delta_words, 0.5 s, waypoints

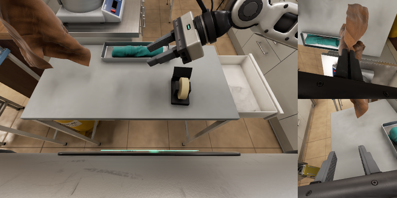R 9 242 268, -85 52 0, 0 0 100, 45. L -290 70 301, 16 98 14, -98 13 16, 2. Base. Head 0 62. Camera 1250, 0 88 47, 100 0 0

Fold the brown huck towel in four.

R left 53 up 7 near 13 ccw 2 tipleft 7 L right 0 tipaway 0 close 1 B500500500 E501499
